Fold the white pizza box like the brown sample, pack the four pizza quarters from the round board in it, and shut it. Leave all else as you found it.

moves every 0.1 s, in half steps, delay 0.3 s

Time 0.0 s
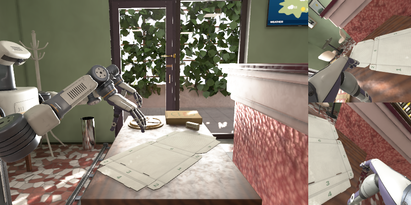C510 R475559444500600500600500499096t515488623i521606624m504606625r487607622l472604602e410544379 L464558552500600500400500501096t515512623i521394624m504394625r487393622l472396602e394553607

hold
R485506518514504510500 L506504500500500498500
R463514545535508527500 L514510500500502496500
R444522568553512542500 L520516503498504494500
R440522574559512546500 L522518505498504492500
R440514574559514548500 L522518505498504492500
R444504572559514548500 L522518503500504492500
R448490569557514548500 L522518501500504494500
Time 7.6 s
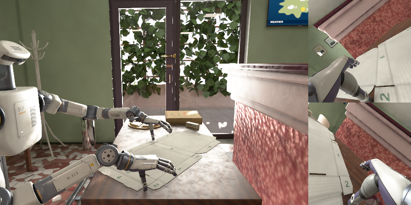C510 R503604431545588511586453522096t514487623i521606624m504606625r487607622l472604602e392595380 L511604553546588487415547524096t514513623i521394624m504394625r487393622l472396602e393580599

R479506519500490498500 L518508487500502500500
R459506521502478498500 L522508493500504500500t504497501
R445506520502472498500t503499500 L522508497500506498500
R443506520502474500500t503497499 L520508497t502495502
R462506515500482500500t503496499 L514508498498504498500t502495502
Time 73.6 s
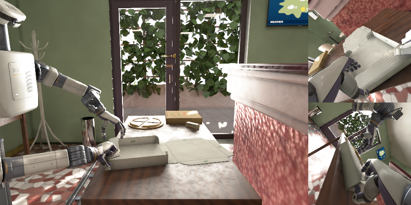C510 R453604470550576542510446584028t515518607i516578606m506544570r490541563l479540556e371565374 L446591513500600500401500486073t515497624i521409625m504409625r488409622l473409609e399546590

L494504498t500488500i500511500m500512500r500512500l500511500
L496504500t500498500i500501500m500501500r500505500l500502499
L496504500t501489499i500505499m500503499r500504500l500502500
L496504500t500497500i500505500m500505500r500503500l500502500
L496504498t500497500m500505500r500503500
L496504498t500499500i500501500m500500501
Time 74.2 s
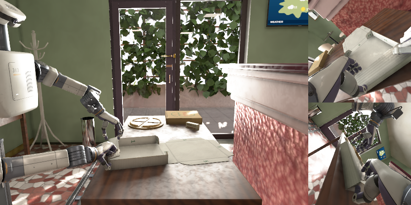C510 R453604470550576542510446584028t515518607i516578606m506544570r490541563l479540556e371565374 L445592512500600500401500486047t515484624i521421626m504422625r488423622l473422609e398546590

L496504498t501487498i500506499m500502500
L496504500500498502500t500501500i500501500m500501500
L498514500t499503501
L502524500500500504500
L502532500500500506500
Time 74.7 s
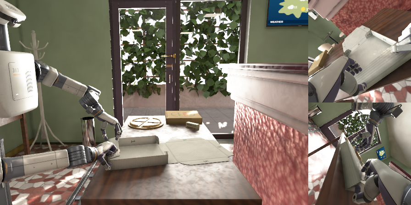C510 R453604470550576542510446584028t515518607i516578606m506544570r490541563l479540556e371565374 L444593512500600500401500486038t515479624i521426625m504425625r488426622l473424609e398547590

L504532500500500506500t500501500
R502504500i500498500 L502536500500500506500
L500536500500500506500i501499500
Rt500498500m500500504r500499503l500499503 L498528502
hold
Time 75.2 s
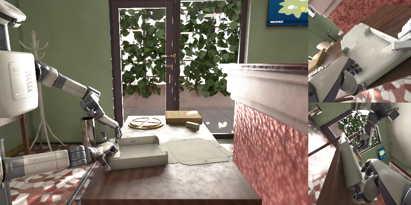C510 R453605470550576542511447584027t516518606i516577607m506544570r490541563l479540556e372565374 L444598512497600500401497485037t515479625i521427625m504427625r488426622l473424609e397549589

Rl500500502 Li501497501
Rl500500501 L496522500i501496502m500498502
L504502500500500500500m500497502
Li501495502
L504504500i501495501m499497501
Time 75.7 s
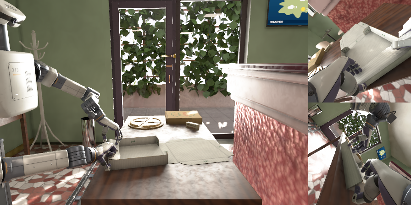C510 R453605470550576541511447584028t516517607i516576607m506543574r491540565l479539559e372565374 L444600512497600499401497485036t515480625i521429624m504428624r488426622l473424609e397550589

Lm499497501
Li500499500
Li499502499m500497501
L498508502500500504500i499503499
L496514502m500497501
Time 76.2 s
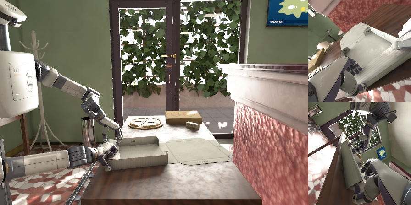C510 R454605470550576541511447584028t516517607i516576607m506544574r491540566l479539560e372565374 L445599512498600499401498485039t515480624i522424626m504427625r488426622l473424609e397550589

L494518504500502506500
L492522504500502508500
L492522504
Li500502500
Li500503500m500499502
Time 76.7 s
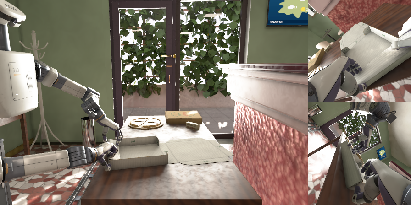C510 R453605470550576541511447584028t516517607i516576607m506544574r491540566l479539560e372565374 L444600512497600499401497485039t515480624i521426625m504426625r488426622l473424609e397550589

hold
Li500503500m500499502
R504500502498498504500 Li500503500m500499502
R512498508494494512500 Li500504500
R520494511487490522500 Lm500500502
R524492513485488528500
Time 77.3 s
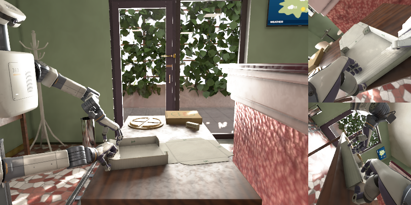C510 R453605470550576541511447584028t516517607i516576607m506544574r491540566l479539560e372565374 L444600512497600499401497486039t515480624i521425625m504426625r488426622l473424609e396550589

R522492513487488526500t500501500 L492516502
R512496510492492516500 L490496502502500504500i500504500
L492478504502500500500m500500502
Rt501502499 L496466508500498496500
L499468522500494496500i500498500
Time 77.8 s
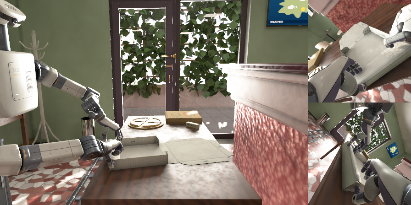C510 R457604472532587537512457590029t516516607i516576607m506544574r491540566l479539560e384558375 L444600512497600499401497486039t515480624i521426626m504426625r488426622l473424609e396550589

L502480556500488498500m500499500e481476537
Ri500500501 L507490588500482500500m500500499e464468557
L509496610500478500500i500499500e452464567
L505500606500478500500m500500499e448468561
L505502592500480500500m500500499e455472549
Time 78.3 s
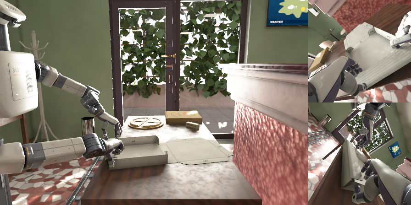C510 R457604473531588537512458590028t516518606i516577607m506544574r491540566l479539560e386557376 L444594519499600500402499480038t515480624i521428626m504426627r488426622l473424609e395547592

L504510570500484500500
L503530540
Rt499500500 L502544512502496500500
L502550496
Rt499499500i500499500 L502544488500500500500
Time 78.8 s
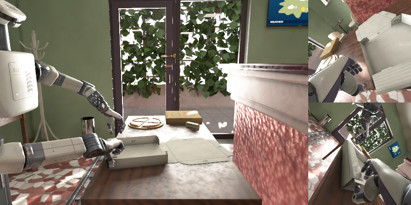C510 R457604473531588537512458590028t516518606i516577608m506544574r491540566l479539560e386557376 L445595541499600500407499464038t515480624i521427626m504427625r488426622l473424609e384540606

Rt500499500 L503528482
L505512476
L507502472
L505500474
hold
